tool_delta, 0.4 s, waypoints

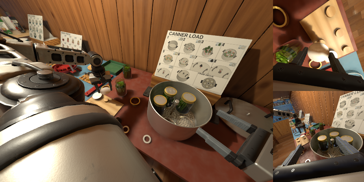R 236 268 131, -51 18 84, 85 0 52, 105. L -204 409 427, 0 100 0, -96 0 -29, 66. Base. Head 49 45. Camera 521, 0 70 71, 100 0 0

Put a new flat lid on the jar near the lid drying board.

R500500500500500500500 L456428426500500444495 B500500500
